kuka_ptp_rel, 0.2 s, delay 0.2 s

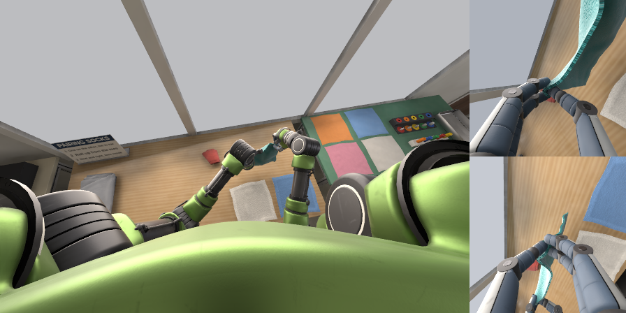R joints 14 -16 130 29 -67 142, 454 -252 1118, 27 3 -96, -89 -38 -26, 0, tips 0 -9 146, 12 3 147, -12 5 148. L joints -48 1 112 5 -102 67, 432 -73 1095, 66 4 -75, -69 -36 -63, 0, tips 0 7 146, 12 -4 148, -12 -3 147. Torso joints 839. Base. Head -5 66. Camera 91 -6 1821, 41 -4 -91, -9 -100 0

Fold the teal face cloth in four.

R: PTP_REL {A1 0.14, A2 -0.19, A3 -0.02, A4 0.15, A5 0.13, A6 -0.24}
L: PTP_REL {A1 0.04, A2 -0.02, A3 0.13, A4 -0.03, A5 -0.26, A6 -0.42}
